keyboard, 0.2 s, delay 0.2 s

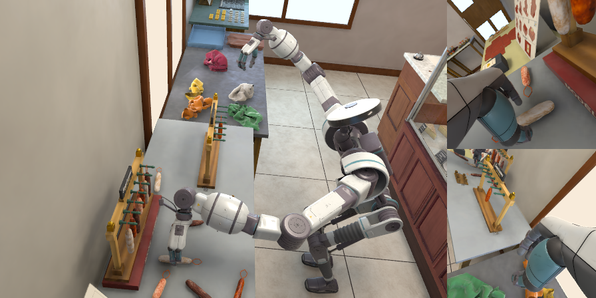R 225 988 2062, -1 100 0, -80 -1 -59, 37, tips 22 29 153, 30 87 155, 6 86 154. L -93 1284 890, 0 100 0, 5 0 100, 31, tips 21 -22 153, 22 -94 155, 9 -54 93. Base. Camera 1332, 5 62 78, 100 -8 0

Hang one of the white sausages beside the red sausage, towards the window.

L> f6 x9 thumb 0 -1 0 index 1 3 0
